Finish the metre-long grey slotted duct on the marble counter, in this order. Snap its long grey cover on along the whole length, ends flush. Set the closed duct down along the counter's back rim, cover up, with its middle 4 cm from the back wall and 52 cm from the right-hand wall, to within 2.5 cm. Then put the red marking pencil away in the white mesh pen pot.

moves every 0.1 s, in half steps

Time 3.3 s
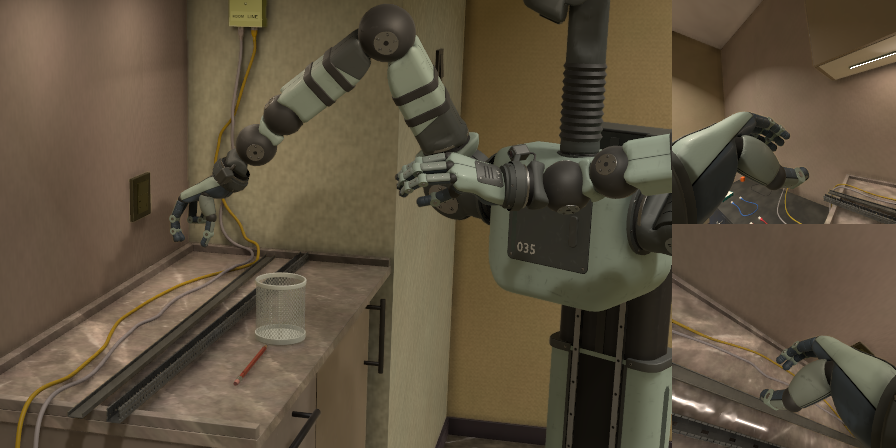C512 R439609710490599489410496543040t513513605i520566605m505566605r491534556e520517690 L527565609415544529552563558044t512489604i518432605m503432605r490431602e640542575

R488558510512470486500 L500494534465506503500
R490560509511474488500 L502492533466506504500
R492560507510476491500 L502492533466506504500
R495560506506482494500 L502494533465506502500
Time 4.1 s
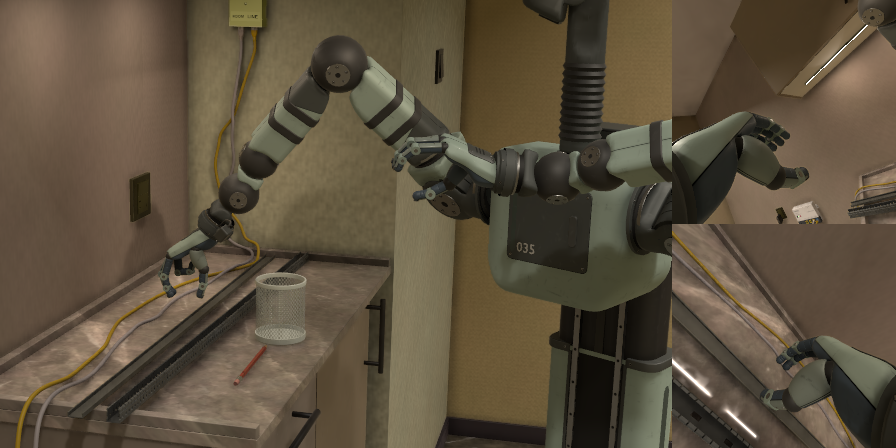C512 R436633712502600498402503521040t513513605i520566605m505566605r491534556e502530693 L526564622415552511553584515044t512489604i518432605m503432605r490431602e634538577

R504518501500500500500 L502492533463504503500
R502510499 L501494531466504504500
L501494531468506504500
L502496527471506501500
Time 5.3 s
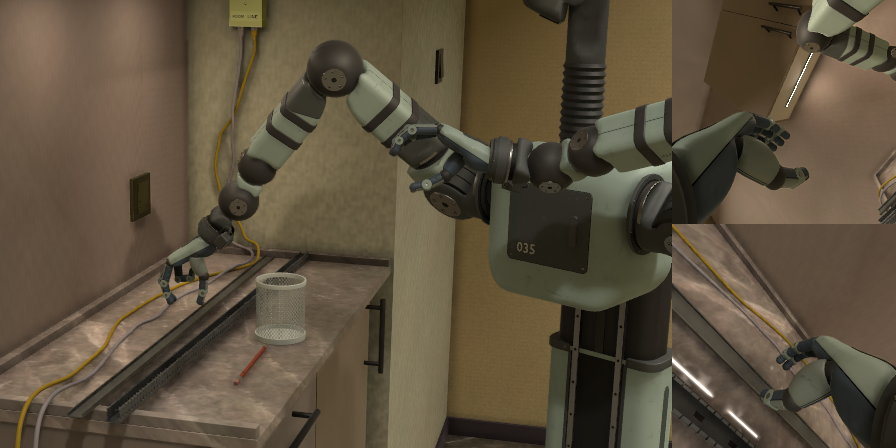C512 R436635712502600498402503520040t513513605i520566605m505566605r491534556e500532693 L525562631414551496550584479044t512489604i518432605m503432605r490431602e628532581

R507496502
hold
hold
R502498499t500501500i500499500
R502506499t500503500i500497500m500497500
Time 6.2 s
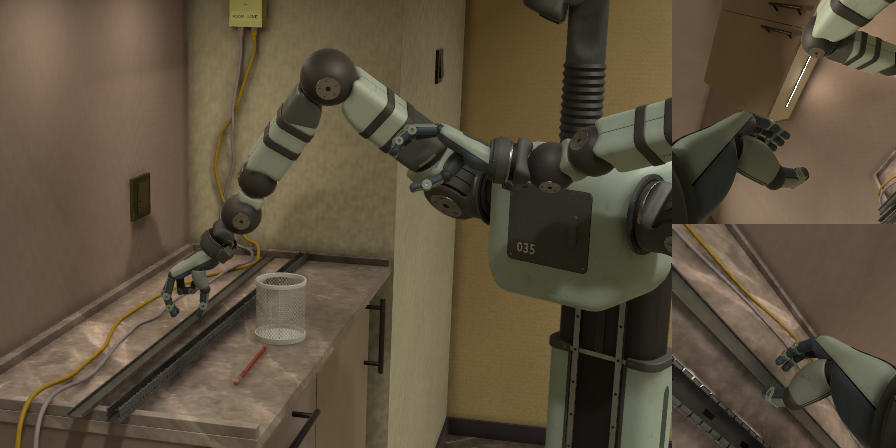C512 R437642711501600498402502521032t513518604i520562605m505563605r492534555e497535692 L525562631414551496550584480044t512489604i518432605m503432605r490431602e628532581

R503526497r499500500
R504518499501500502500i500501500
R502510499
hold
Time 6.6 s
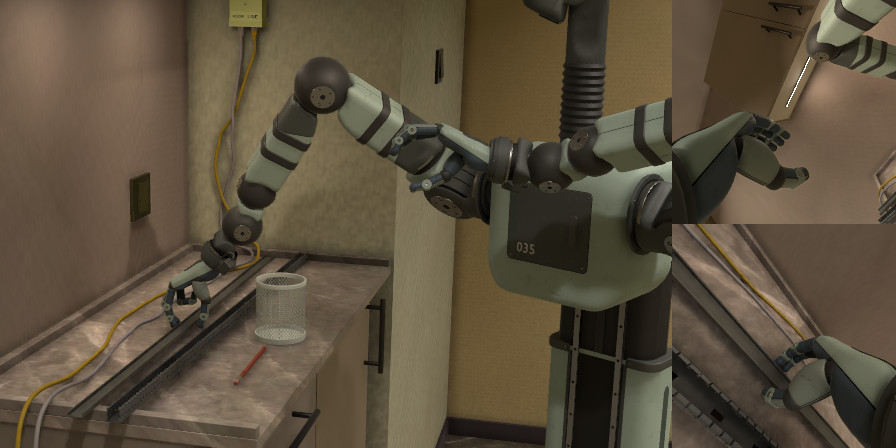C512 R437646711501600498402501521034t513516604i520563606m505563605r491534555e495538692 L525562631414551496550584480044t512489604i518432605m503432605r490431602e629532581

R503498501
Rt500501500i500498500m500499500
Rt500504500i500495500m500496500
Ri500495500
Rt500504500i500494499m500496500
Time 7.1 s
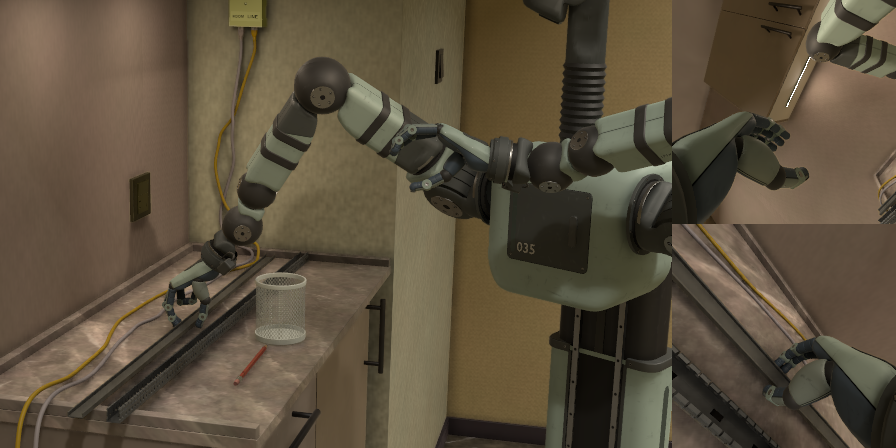C512 R437646711501600498402501521026t513520604i520558605m505559605r491534555e495539692 L525562631414551496550584480044t512489604i518432605m503432605r490431602e629532581

Rt500503500i500496499m500496500
Rt500503500i500498500m500496500
Rt500503500i500499500m500499500
Rt501517495i499492498m500493497r500500498
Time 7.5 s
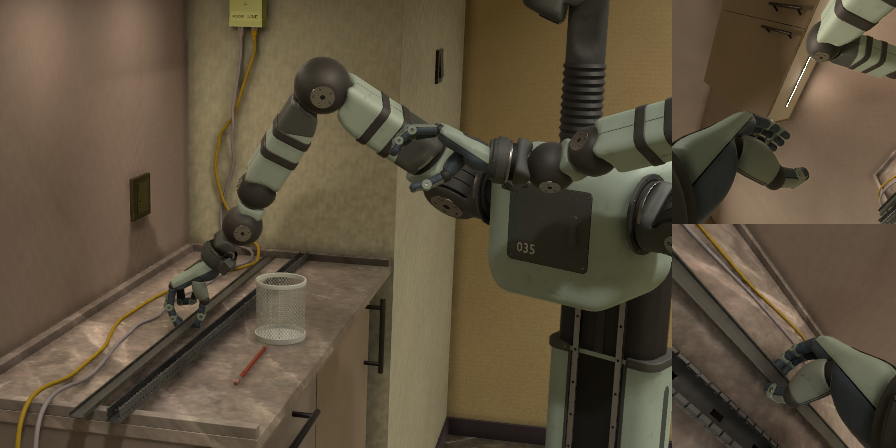C512 R437646711501600498402501521021t513522604i520556605m505556605r491534555e495539692 L525562631414551496550584480044t512489604i518432605m503432605r490431602e629532581

Rt503528488i498485495m500488494
Rm500488495r500500497
Rt502523491
Rt502520493i499486496m499489496r500500498
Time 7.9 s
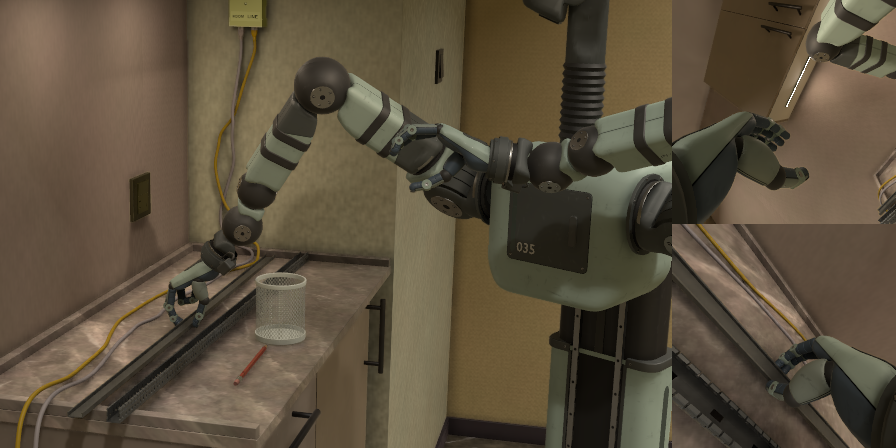C512 R437646711501600498402501521017t513525603i519555605m506555604r491534552e495539692 L525562631414551496550584480044t512489604i518432605m503432605r490431602e629532581

Rt502517495i499489497m499491497r500500498
Rt501512496i499493498m499495498r500500498
R502494499498500501500t501508498i499495499m499497499r500500498
R501490497497500499500t500506499i500496499m500498500r500501498
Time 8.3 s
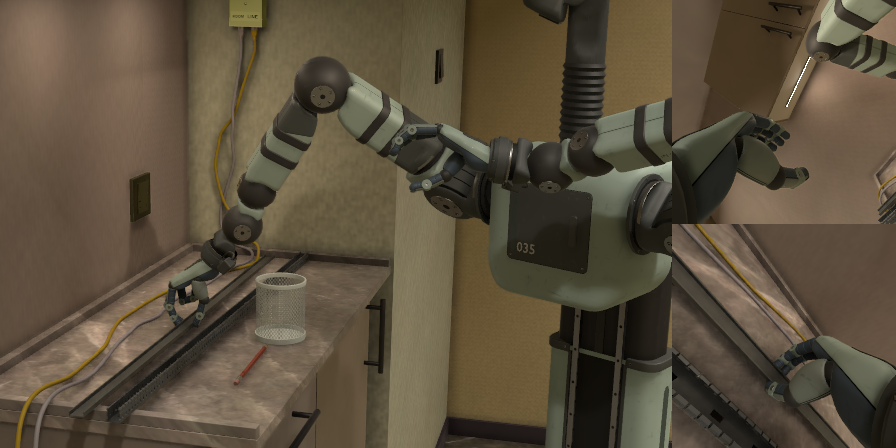C512 R437645711501600497402501521019t513524604i520555605m505555605r491534550e495538692 L525562631414551496550584480044t512489604i518432605m503432605r490431602e629532581

R501482496496500499500t500504499i500497499m500498500
R498474492495500497500r500501499
R497468490492498496500m500499499r500501499
R496460489491498497500r500501500
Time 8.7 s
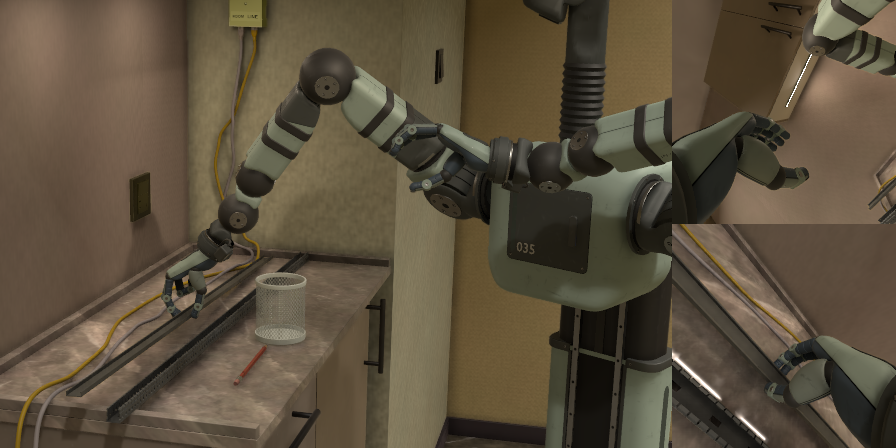C512 R436640709503600493402504520019t513523604i520555605m505555605r491535548e497535694 L525562631414551496550584480044t512489604i518432605m503432605r490431602e629532581

R498456488491500497500t501507498i499496499m500498499
R500452487490500495500t501510498i499494499m500496499
R505450490489498493500t501512497i499493498m500495498r500500499
R508450493488496495500t501513497i499492498m500494498
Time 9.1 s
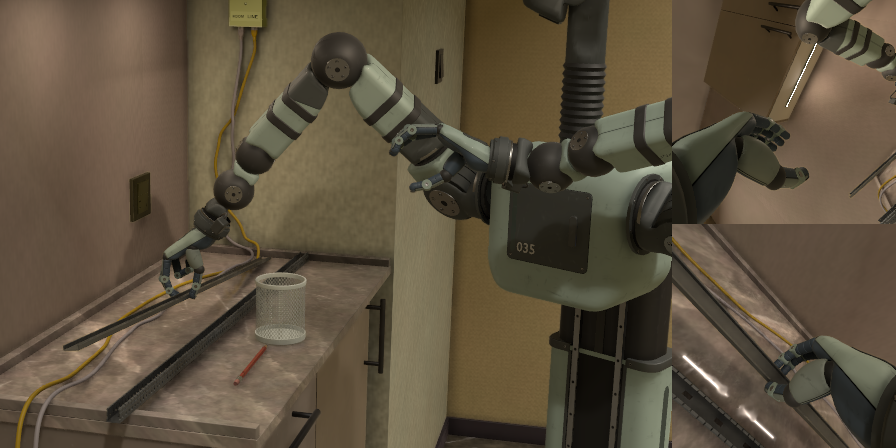C512 R436630707507599486402510518018t513524604i520554605m505555604r491536548e502529698 L525562631414551496550584480044t512489604i518432605m503432605r490431602e629532581

R516452497488494495500t501512497
R521452500488494495500t501510497i499493498m499495499
R526454502490494495500t501509498i500494499m499497499
R531454505491492497500t501507498i500495499e529474518
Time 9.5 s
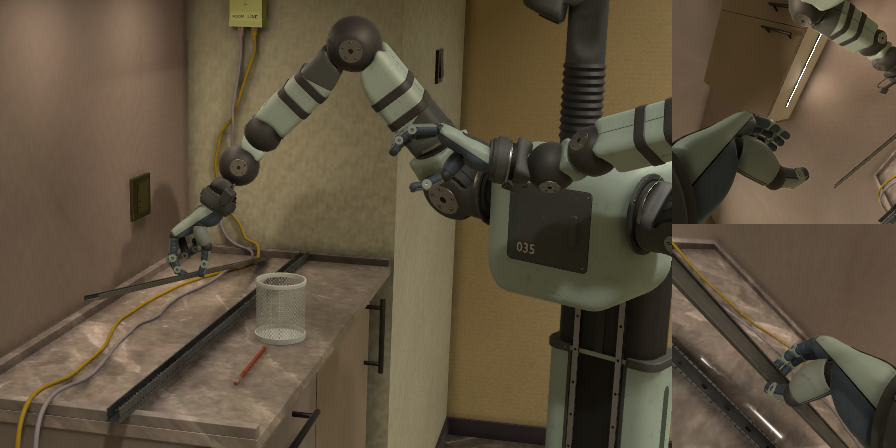C512 R439622706511597479402514514018t513523604i520554605m505555605r491536548e508522703 L525562631414551496550584479044t512489604i518432605m503432605r490431602e629532581

R532456509491492497500t501506499i500496499m500498500e531476518
R534456508490492495500t500504499i499497499m500499500r500500501e529480512
R532456509490492495500t500503499e526482502
R534456508491492497500t500503500r500499503e524484497
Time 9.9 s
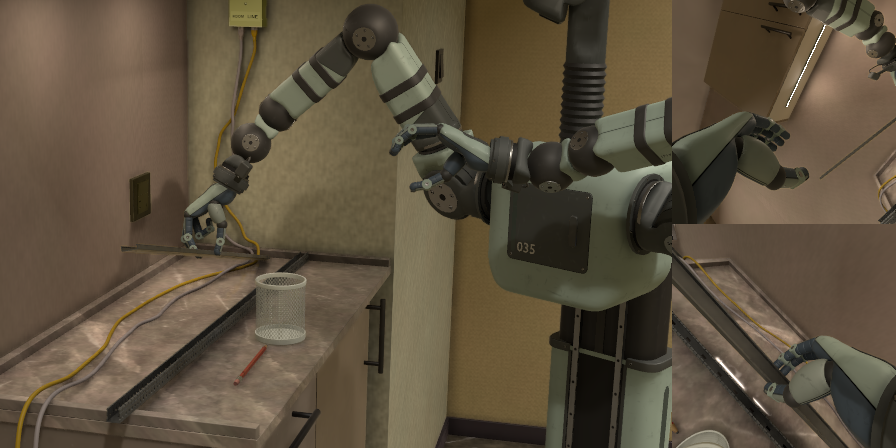C512 R446612708516595472402518506020t513522604i520554605m505555605r491536548e514518706 L525562631414551496550584479044t512489604i518432605m503432605r490431602e629532581

R535460506491492497500t500502500i500498500m501500500e521486493
R537462505491492497500t500504499r500499502e518490492
R540468506492490496500e516492491
R544474507494490495500t500503499r500500501e513494490
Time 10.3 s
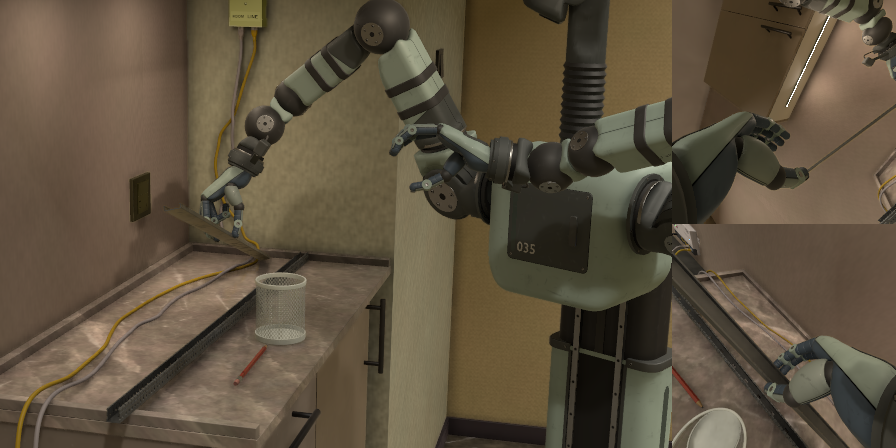C512 R453605709519593468402520499020t513523604i520555606m506556605r491534551e518515704 L525562631414551496550584480044t512489604i518432605m503432605r490431602e628532581

R547480508496488495500t500502500m499499500r500500502e512496486
R550484507496488495500t500501500e507498483
R552488507499486496500i500498499e506498479
R554492506499486496500r500500501e504500480
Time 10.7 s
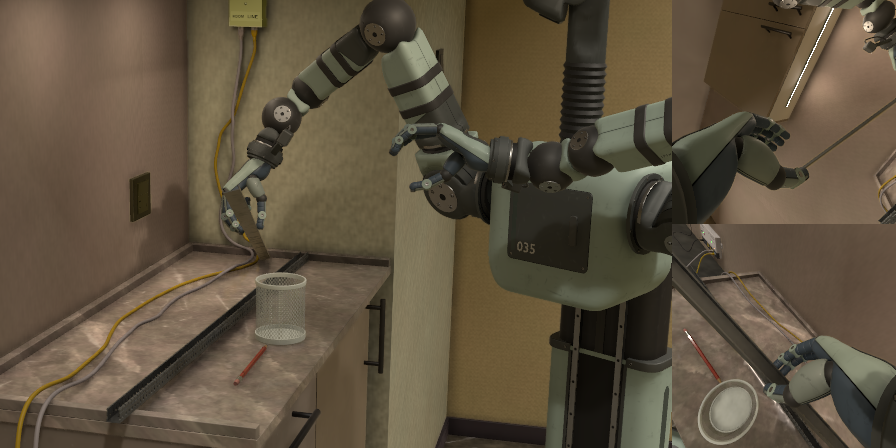C512 R465602711526591469403523489021t513522605i520554606m505555606r491534553e521514701 L525562631414551496550584479044t512489604i518432605m503432605r490431602e628532581

R554492506499486496500e502502480
R554492506499488496500e500504479
R554492506499486496500e500502481
R554492506499486496500t501503500e505498490
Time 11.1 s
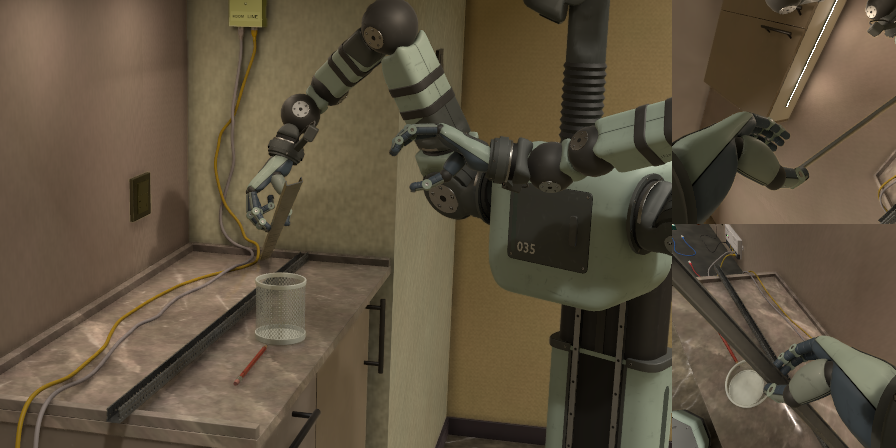C512 R476600712531590471406526479021t513522605i520554605m505555606r491534553e521515697 L525562631414551496550584480044t512489604i518432605m503432605r490431602e628532581

R554492506499486496500
R554492506499488496500
R550494507499488496500
R544494505499490496500t500502499
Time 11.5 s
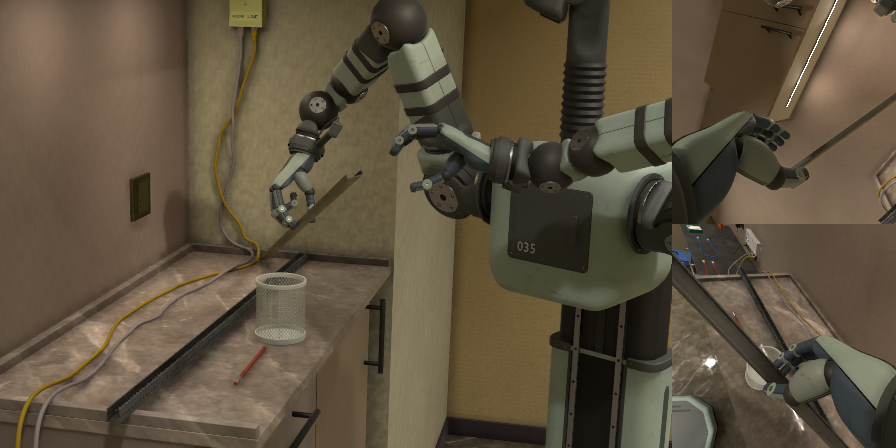C512 R487599713536589473408528471020t513522605i520555605m505555606r491534553e525513697 L526562631414551496550584479044t512489604i518432605m503432605r490431602e628532581

R535494504499492496500
R528496504499492498500
R522496504
R514496504499498498500t500504499m500499499
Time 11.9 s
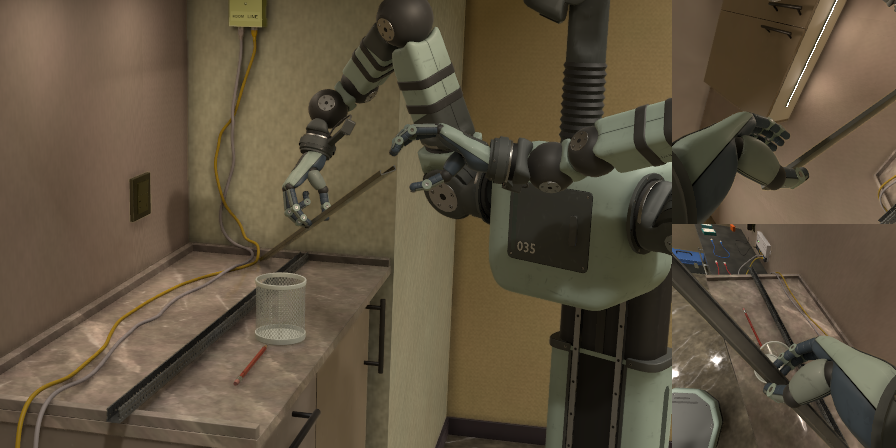C512 R492598714538589474410529467021t513522604i520555605m505555606r491534553e527512697 L525562631414551496550584480044t512489604i518432605m503432605r490431602e628532581

R507498502t500506499i499497499m500498499r500500499
Rt500507499r500500498
Rt501508498i499496499m500497499
Rr500500498
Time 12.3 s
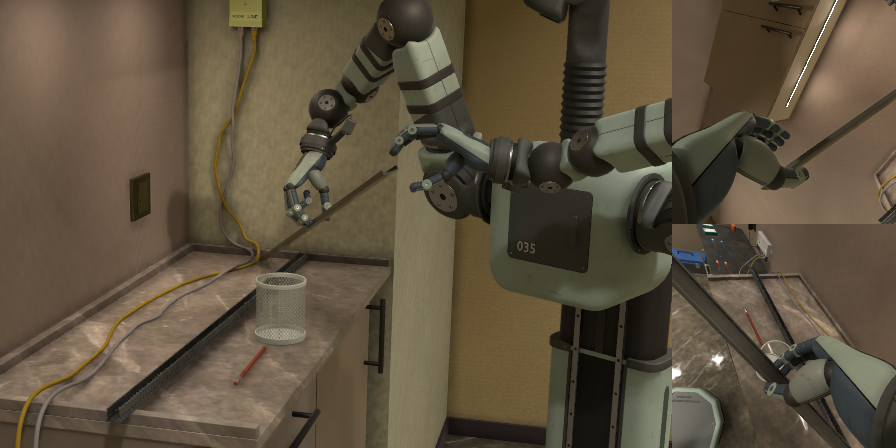C512 R492598714539589474410529467019t513523604i520555605m505555605r491534551e527512697 L525562631414551496550584480044t512489604i518432605m503432605r490431602e628532581

Rt501506499r500500498 L502500499t500498500i500502500m500501500r500502500
Rm500498499 L494500500t500495500i500505500m500505500r500505500
Rr500501498 L484500497i500505500r500505500
Rt501505499r500501499 L475502495498498501500t500495500i500505500m500504500r500505500
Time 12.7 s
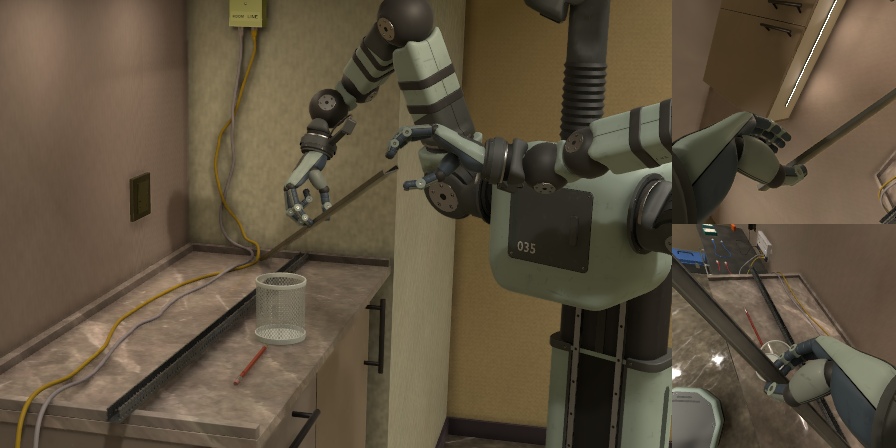C512 R492598714539589474410529467019t513523605i520554605m505555605r491535549e527512697 L523562631414551496550584480036t512485604i518437605m504437605r490436602e627533581

L469506493t500496500i500505500m500504500r500505500
Rt500504499i500497500m500499500r500500501 L470506492i500504500m500504500r500504500
L479508492t501500500i500501500m500499500
Rt500503499r500499502 L485508492t501491499i500505499m500502500
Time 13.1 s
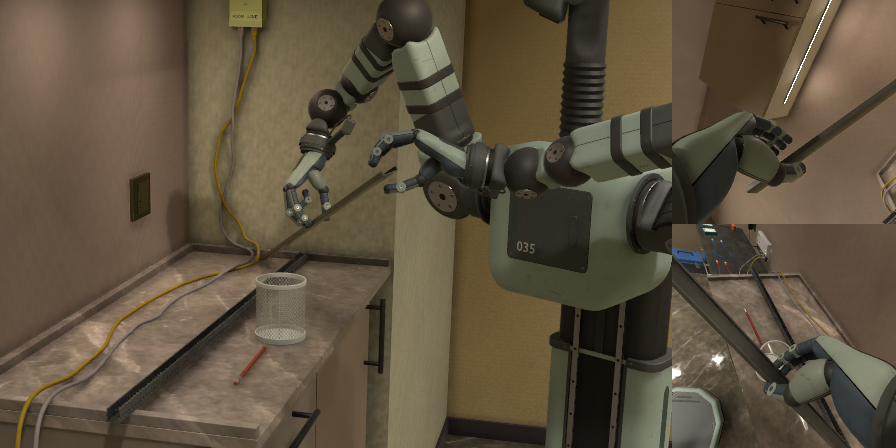C512 R492598714539589474410529467020t513523604i520555606m505555605r491535550e527512697 L517564629414551495551584479030t513482604i518441605m504439605r490440602e621535580

Ri500498499 L487506492t500500501i500501500m500501500
Rt500502500m500499500r500499502 L490504495t500498500i500501500m500501500
L493502498t501488497i500506499m500504499
Rt500503499 Lt499500500i500499500m500501500
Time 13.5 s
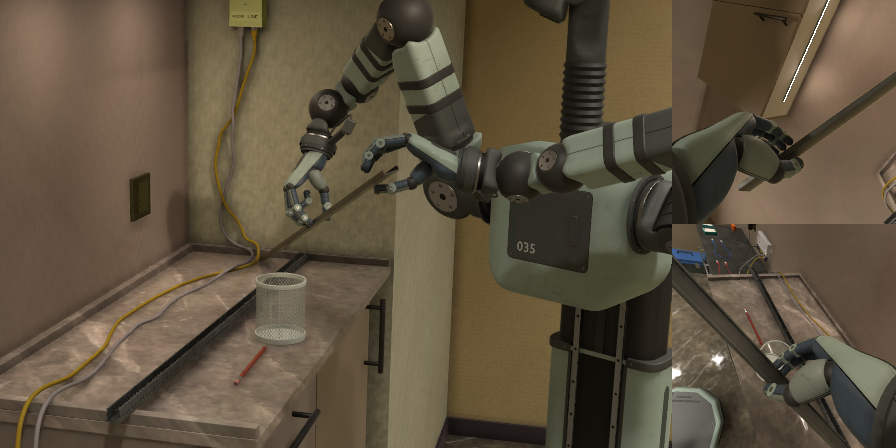C512 R492598714539589474410529467020t513522605i520554605m505555605r491534552e527512697 L514565628414551495551584479017t513474603i518445605m504442604r490441602e618537579

Lt499503501
Lt499507501m500499501
Rt501504499i499497499m500499499
Rt501508499i499495499m500497499r500501499
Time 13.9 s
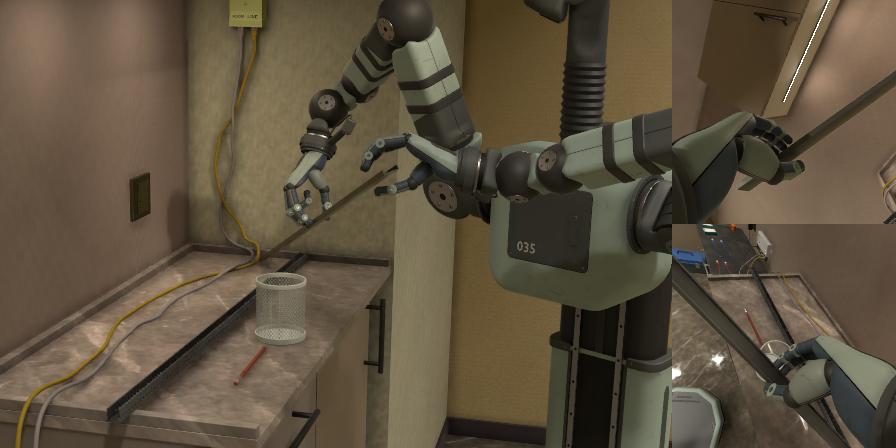C512 R492598714539589474410529467020t513522604i520554605m505555605r491534552e527512697 L514565628414551495550584479026t512480604i518442605m504441605r490441602e618537579

Rt501510498m500496498r500501498
Rt501511497i499494498 L504498501
Rt501509498r500500498 L506498500
Rt501506499i499496499m500498500r500501498
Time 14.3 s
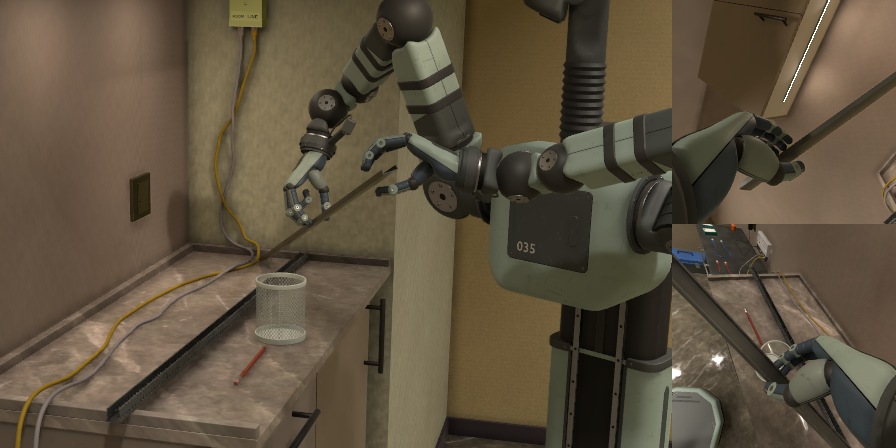C512 R492598714539589474410529467019t513523604i520554605m505555605r491535550e527512697 L514565628414551495550584479026t512480604i518442605m504441605r490441602e619537579

hold
hold
Rt500505499i500496499m500498499
Rt500503499i500497499m500499499r500499501 Lt500497500i500502500m500504500r500504500
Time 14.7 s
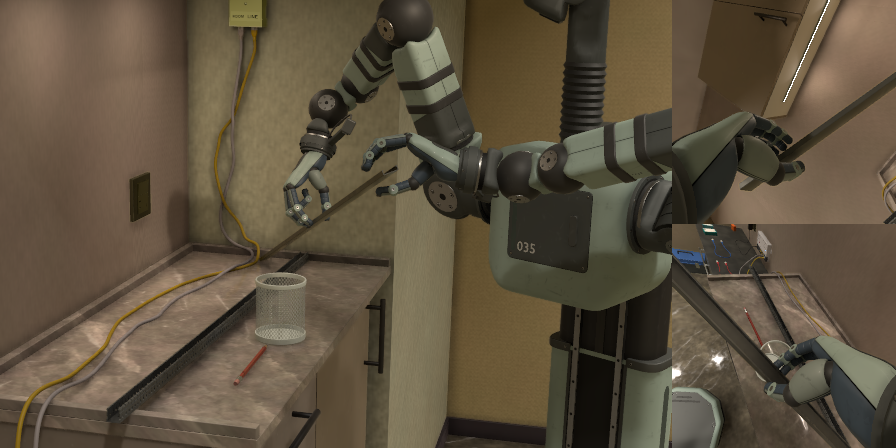C512 R492598714539589474410529467019t513523604i520554605m505555605r491536548e527512697 L515565628414551495550584479026t512480604i518442605m504442605r490441602e619537579

Rt500502499r500499502 L499500498501500497500t500495500i500504500m500505500r500505500
Rt500502500i500498500r500499503 L499502498m500505500r500505500
Rt501505499 L500500500t500496500i500504500m500505500r500505500
Rt501509498i499495499m500497499r500500501 Lt500497500i500504500m500505500r500505500
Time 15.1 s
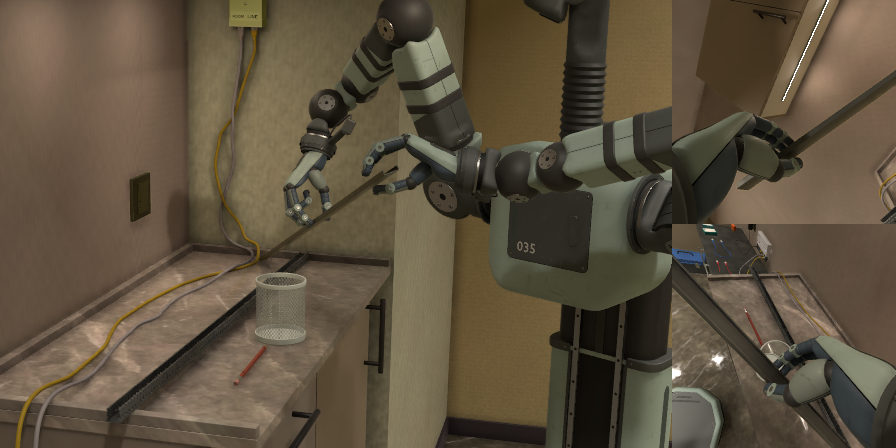C512 R492598714539589474410529467020t513522604i520555606m505555605r491535551e527512697 L514566627415552495551583480015t512475604i518446605m504448606r490447602e619537579

Rt501508498r500500498 Lt500496500i500504500m500505500r500505500
Rt500506499i499496499m500498500 Lt500496500i500504500m500506500r500505500
Rt500505499i500496499 Lt500496500i500504500m500506500r500505500
Rt500504499i500497499 Lt500496500i500504500m500506499r500505500
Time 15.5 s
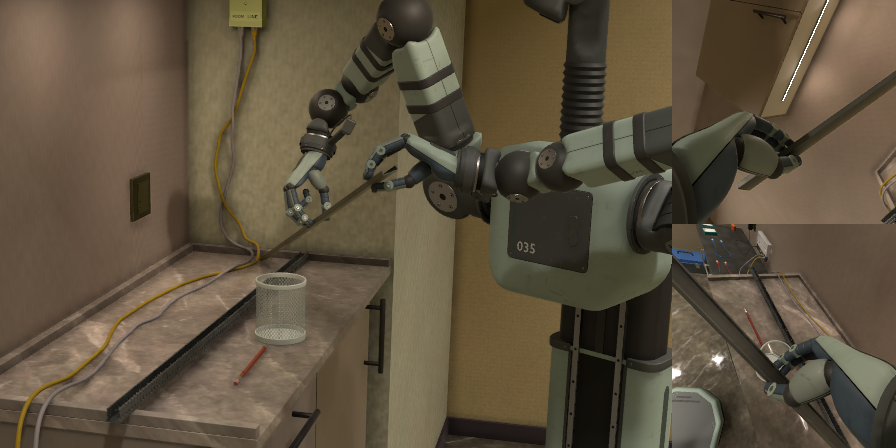C512 R492598714539589474410529467019t513523604i520554606m505555605r491535549e527512697 L514565627415552495551583480007t512472605i518451605m504454606r490453602e619537579

Rt501503499m500499499r500500501 Lt500501500i500505500m500501499r500505500
Rt500502500r500500502 Li500505500r500501500
Ri500498500r500500503 Li500505500
Rt501506499i500497499m500498500 Lt501493498i500501499m500502499r500502499
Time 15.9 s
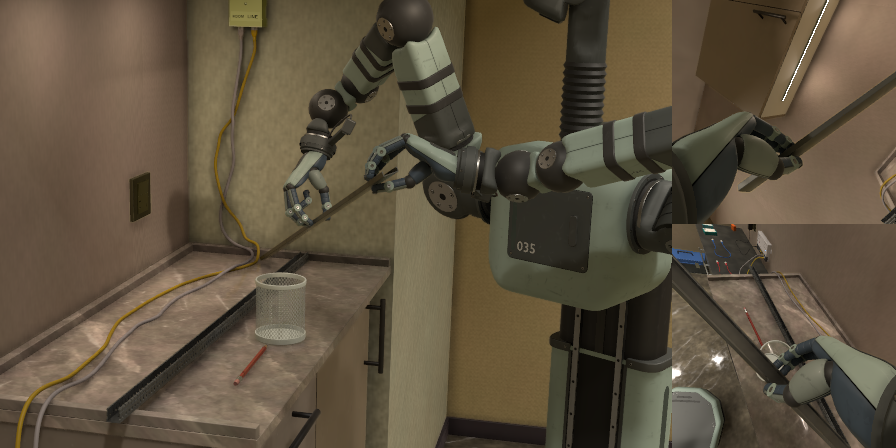C512 R492598714539589474410529467020t513522605i520554606m505555605r491535552e527512697 L514565627414552495551583480006t512474605i518457606m503454605r489455603e619537579

Rt501507499r501500500 Lt501494499i500498499m500501500r500501499
Rt501505499m500499500r500500499 Lt500498499i500493500m500497500r500496500
Rt500503499 Lt500503500i500489501m500492500r500494500
Lt500505500i500490501m500491500r500491500
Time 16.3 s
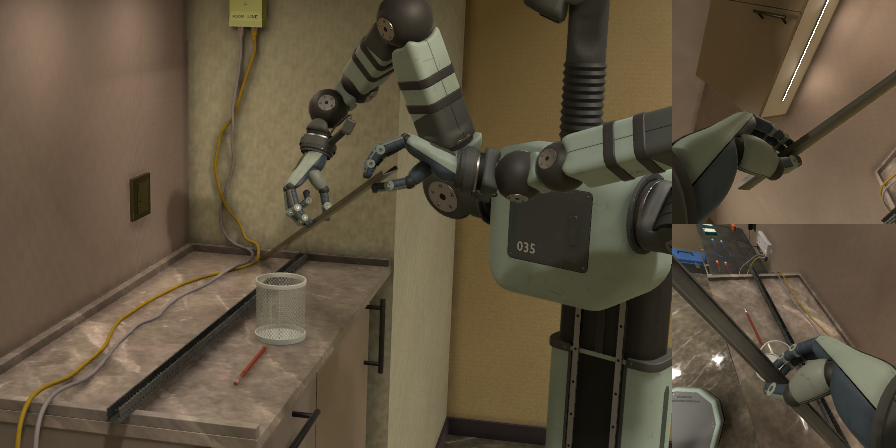C512 R492598714539589474410529467020t513522605i520554605m505555605r491535551e527512697 L514565627414552495551583480012t512473604i518449605m503449605r489450603e619537579

Rt500502500i499498500r500500501 Lm500493500r500492500
Rt500503500
Rt500505499i499497499
Rt500504499
Rt501503499i500498499
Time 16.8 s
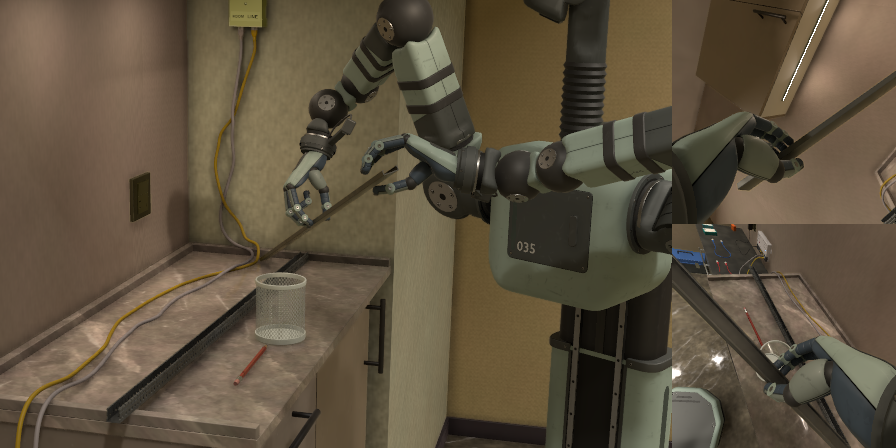C512 R492598714539589474410529467020t513522605i519554605m505555605r491535552e527512697 L514565627414552495551583480020t513477604i518444606m503444605r489444603e619537579

Ri500498500
Rr500499501 L506498500
Rt500505499i500497499 L511498503
Rt500504499i500497499r500500499 L514498504t500496500i500505500m500503500r500505500
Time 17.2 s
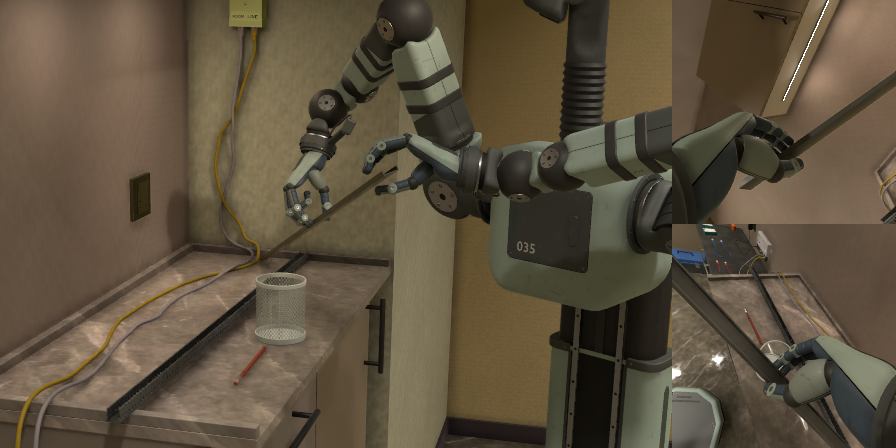C512 R492598714539589474410529467020t513522604i520554605m505555605r491534553e527512697 L515565628415552495551583480020t513477604i518445606m503444605r489444603e619537579

Rr500500499 L514500504t500495500i500506500m500505500r500506500
Lt500495500i500507500m500505500r500506499
Rt500505499 Lt500495500i500507500m500505500r500506499
Rt501506499i499497499m500498499r500501499 Lt500496500i500507500m500505500r500506500
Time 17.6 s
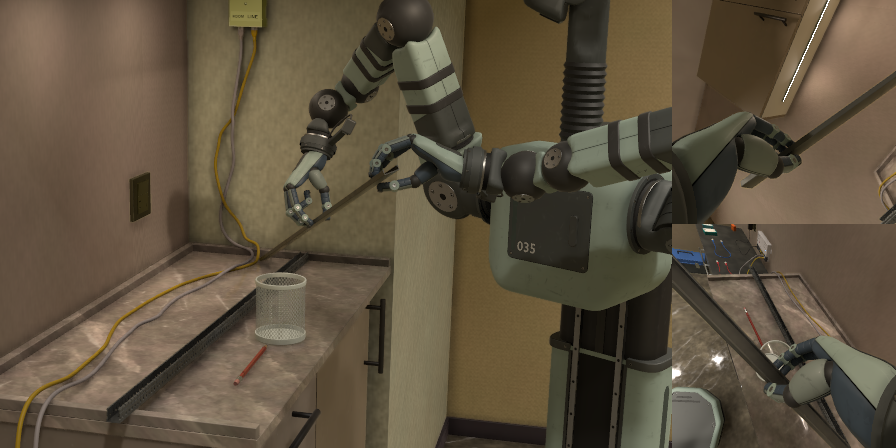C512 R492598714539589474410529467020t513522604i520554605m505555605r491534552e527512697 L516566628414552495551583480006t513471605i518453606m503451605r489452602e620537579

Lt500496500i500507499m500505500
Rr500501499 L504500501t500495500m500505500r500505500
Ri500496499r500500499 Lt500500499i500503499m500505500
Rt500506499 Lt501494498i500504499m500500499r501502499
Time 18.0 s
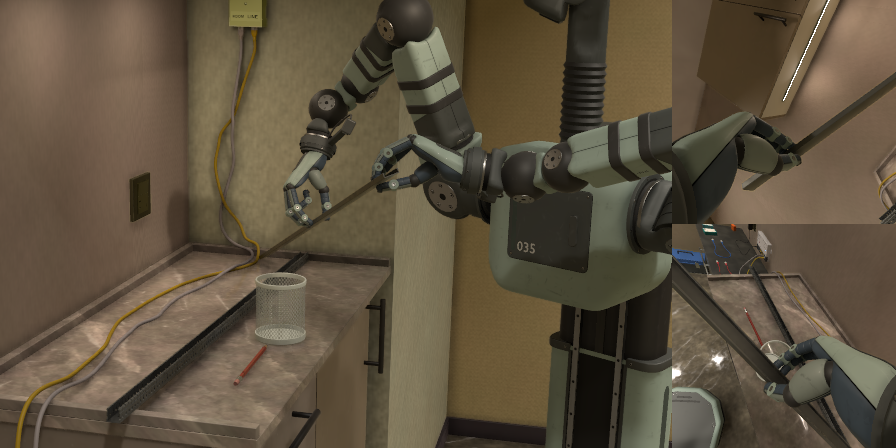C512 R492598714539589474410529467019t513523604i520554605m505555605r491535551e527512697 L516566628414552495551583480002t512471605i518457606m503457605r489456603e620537579

Rr500500499 Lt501489496i499506498m500500499r501503499
Lt501486495i499507497
Rt500503500i500498500m500499500 Lm500501499r500502499
Rt501500500i499500500m500499500 Lr500503499
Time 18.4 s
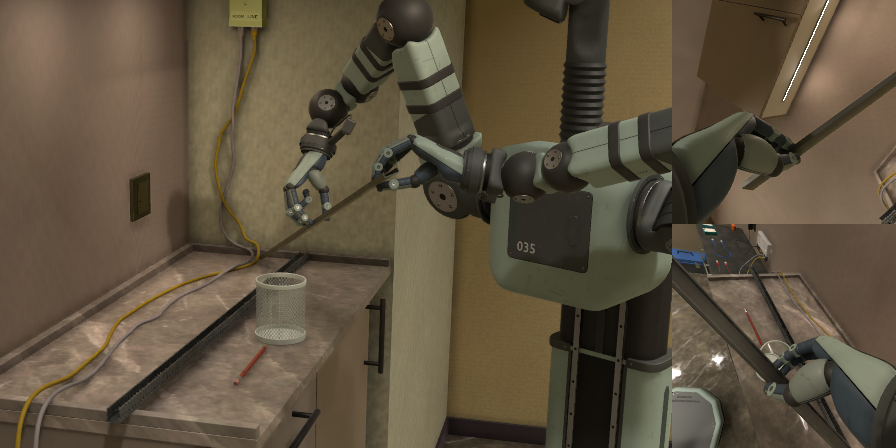C512 R492598714539589474410529467020t513522605i520555605m505555605r491535550e527512697 L516566628414552495551583480000t513469604i518457605m503456604r489455603e620537579

Rt500499500i500501500m500501500r500500501 Lt501488496
hold
Rt500499500i500501500m500501500
Ri500501500m500502500
Rt500495500i500505500m500505500
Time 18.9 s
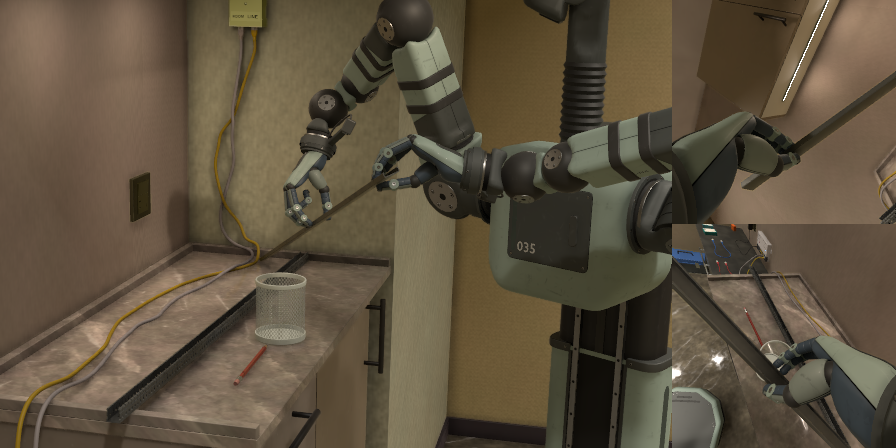C512 R492598714539589474410529467024t513520605i520557606m505557605r491535551e527512697 L516566628415552495551583480000t513469604i518457605m503457604r489455603e620537579

Rt500492500i500509500m500508500r500499502
Rm500507500r500499503
Rr500499504
Lr501504498
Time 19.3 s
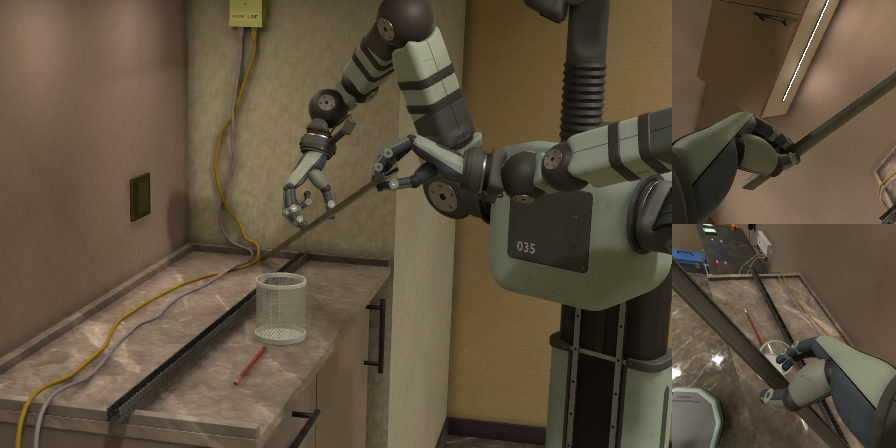C512 R492598714539589474410529467039t513513605i520565606m506565605r491534554e527512697 L516566628415552495551583480000t513469604i518457605m503457604r489455603e620537579

hold
hold
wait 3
R503496501
R501490502
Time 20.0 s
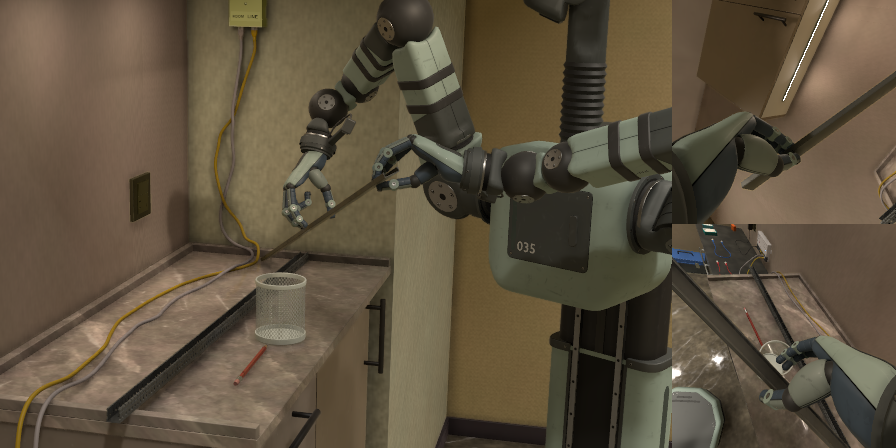C512 R492598714539589474410529467040t513513605i520565606m506565605r491534555e527512697 L516566628415552495551583480000t513469604i518457605m503457604r489455603e620537579

R495482506
R490472509
R488468510501498497500 L503498501501500502500
R486472509501494491500 L503498501499502504500
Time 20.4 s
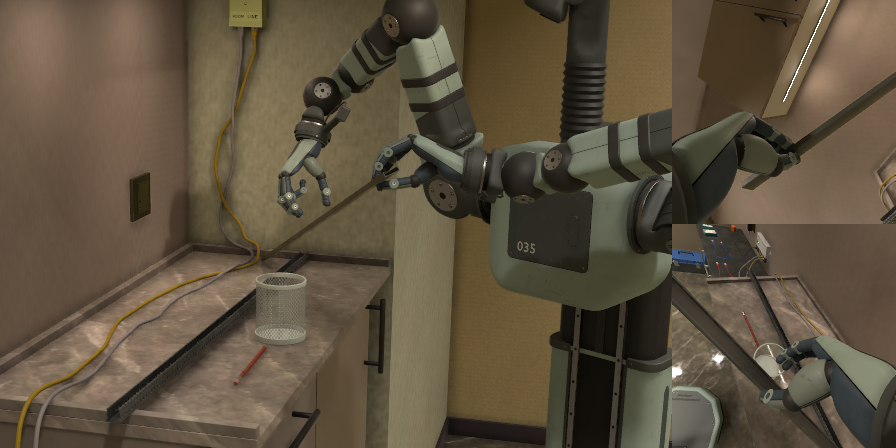C512 R490592716540588475411531466040t513513605i520565606m506565605r491534555e529511699 L516566628414551495551584479000t513469604i518457605m503457604r489455603e620537579

R482482508503492484500 L504500501497504511500
R480492508507490475500 L504500499497506518500
R481500506508488470500 L501500497495508523500
R482504503509486468500 L501500497494512527500
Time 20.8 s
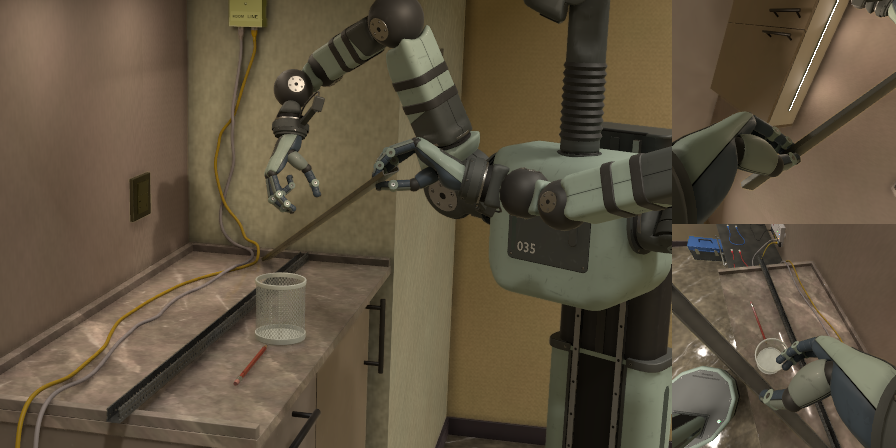C512 R485591717558580483422548461040t513513605i520565606m506565605r491534555e524512703 L516566628408540498539588474000t513469604i518457605m503457604r489455603e617548573

R485508505508486466500 L506500498492512530500
R485510507508486466500 L508500498493512531500
R487514506509486468500 L506500498494512533500i499505498
R489516505508486466500 L504500499492512534500
